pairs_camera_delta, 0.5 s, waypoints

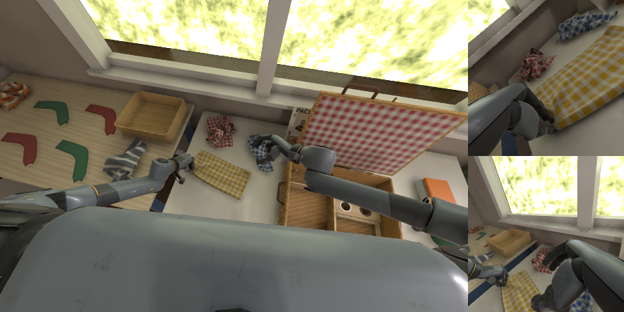R 92 -11 657, -71 40 58, -12 -88 45, 57, tips 17 10 123, 27 84 125, 6 84 125, -13 40 67. L -224 64 892, 0 46 89, -47 78 -41, 0, tips 16 -38 125, 24 -50 125, 6 -51 125, -13 -42 57. Base. Head 6 63. Camera 1602, 0 -46 -89

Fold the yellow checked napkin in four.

R: position x=+0 y=+0 z=+0 grip=-1 thumb thumb_x=+0 thumb_y=+0 thumb_z=+0 index index_x=+0 index_y=+0 index_z=+0 middle middle_x=+0 middle_y=+0 middle_z=+0 ring ring_x=+0 ring_y=+0 ring_z=-1 | L: position x=+5 y=-11 z=-26 rotation rx=+0.6 ry=+0.8 rz=+0.7 thumb thumb_x=+4 thumb_y=-25 thumb_z=-9 index index_x=-1 index_y=+11 index_z=-5 middle middle_x=+0 middle_y=+9 middle_z=-6 ring ring_x=+0 ring_y=+0 ring_z=-1 | base forward=+0 left=+0 turn_left=+0.0
